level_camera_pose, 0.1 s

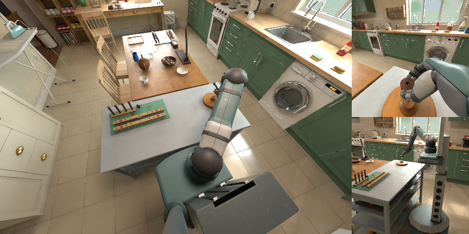R 369 757 775, -28 75 60, 90 -1 43, 33, tips 16 23 124, 21 71 125, 4 71 125. Base. Head -22 57. Camera 907, 0 84 54, 100 0 0
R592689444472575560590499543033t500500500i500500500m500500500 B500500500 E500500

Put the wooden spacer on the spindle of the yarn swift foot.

R592690443472575560590499543018t502520495i499487497m500494498 E501500
